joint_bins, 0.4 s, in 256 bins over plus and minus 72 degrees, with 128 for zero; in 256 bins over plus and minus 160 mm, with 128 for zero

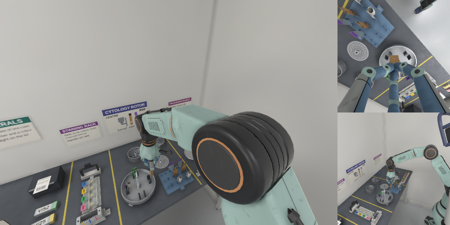R joints -28 25 85 -5 62 -97, 472 247 200, 0 0 -100, -60 80 -1, 0, tips 0 -7 147, 7 4 147, -8 5 147. Torso joints 246. Base. Head -5 30. Camera 64 202 720, 87 -8 -49, -9 -100 0

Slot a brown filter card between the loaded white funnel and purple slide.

113 139 111 127 135 78 0 128 128 128 128 128 128 128 128 128 128 128 128 128 128 128
